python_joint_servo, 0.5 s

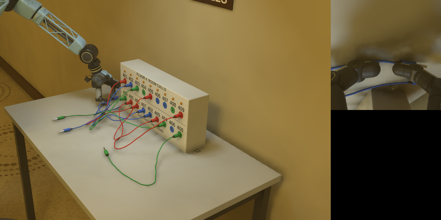R joints -65 75 -52 100 -94 -31 114, 736 275 11, 33 -10 -94, 78 58 22, 19, tips 0 -21 156, 30 125 157, 0 21 160, -30 123 159. Torso joints 664. Base. Camera 137 -1589 888, 40 81 -43, 90 -43 3
arm.servo_j([-1.128, 1.312, -0.906, 1.750, -1.645, -0.535, 1.983])
arm.gripper.move(0.019)
arm.move_thumb(0.000, -0.021, 0.156)
arm.move_index(0.030, 0.125, 0.157)
arm.move_middle(0.000, 0.021, 0.160)
arm.move_ring(-0.030, 0.123, 0.159)
torso.move(0.664)
base.move(0.000, 0.000, 0.000)

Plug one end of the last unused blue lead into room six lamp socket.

arm.servo_j([-1.253, 1.294, -0.893, 1.832, -1.651, -0.499, 2.116])
arm.gripper.move(0.022)
arm.move_thumb(0.000, -0.025, 0.160)
arm.move_ring(-0.030, 0.125, 0.156)
